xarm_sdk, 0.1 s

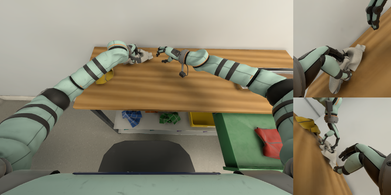R 601 -76 915, 40 48 -79, 43 66 62, 29, tips 13 18 105, 18 60 106, 3 60 105. L 629 65 895, 23 -14 -96, -96 12 -25, 44, tips 13 -11 104, 18 -67 106, 4 -67 105. Base. Head 0 55. Camera 126 -1 1355, 47 0 -88, 0 -100 0
right.set_servo_cartesian([601.5, -75.9, 915.0, 141.8, 3.2, 144.2])
right.set_gripper_position(308)
right.move_thumb(12.6, 18.4, 104.6)
right.move_index(18.1, 60.2, 105.6)
right.move_middle(3.2, 60.2, 105.5)
left.set_servo_cartesian([628.9, 64.7, 894.8, -165.4, -6.1, -98.9])
left.set_gripper_position(461)
left.move_thumb(12.8, -11.0, 104.4)
left.move_index(18.2, -67.2, 105.5)
left.move_middle(3.7, -67.5, 105.4)
base.move(0.0, 0.0, 0.0)
head.move(0.0, 54.9)

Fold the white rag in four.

right.set_servo_cartesian([601.4, -76.0, 915.0, 141.8, 3.2, 144.2])
right.set_gripper_position(306)
right.move_thumb(12.8, 18.7, 104.7)
right.move_index(18.1, 59.8, 105.6)
right.move_middle(3.3, 60.3, 105.4)
left.set_servo_cartesian([633.9, 64.3, 893.1, -165.4, -6.1, -98.9])
left.set_gripper_position(273)
left.move_thumb(12.8, -21.8, 104.4)
left.move_index(18.2, -56.8, 105.5)
left.move_middle(3.7, -57.1, 105.4)
base.move(0.0, 0.3, 0.0)
head.move(-0.1, 55.0)
